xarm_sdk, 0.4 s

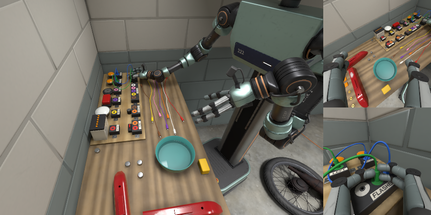R 466 -682 63, 57 -81 -15, -82 -57 1, 3, tips 0 -11 129, 12 8 130, -12 10 131. L 499 115 365, 56 -56 -61, -79 -57 -22, 126, tips 0 75 145, 12 -74 147, -12 -74 147. Base. Camera 811 386 710, -37 -64 -67, -88 48 2
right.set_servo_cartesian([466.1, -682.5, 62.9, 177.0, -81.6, -52.0])
right.set_gripper_position(22)
right.move_thumb(0.0, -11.3, 128.5)
right.move_index(11.5, 7.8, 130.2)
right.move_middle(-11.5, 10.2, 130.9)
left.set_servo_cartesian([498.6, 114.9, 364.9, -160.4, -49.6, -69.6])
left.set_gripper_position(850)
left.move_thumb(0.0, 75.1, 145.4)
left.move_index(11.5, -74.1, 146.5)
left.move_middle(-11.5, -74.1, 146.5)
base.move(0.0, 0.0, 0.0)

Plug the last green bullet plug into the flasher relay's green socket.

right.set_servo_cartesian([466.3, -683.3, 64.9, 176.5, -82.0, -51.6])
right.set_gripper_position(102)
right.move_thumb(0.0, -17.5, 129.5)
right.move_index(11.5, 16.5, 130.5)
right.move_middle(-11.5, 16.4, 130.6)
left.set_servo_cartesian([498.6, 115.0, 364.7, -160.5, -49.6, -69.6])
base.move(0.1, -0.2, 0.0)
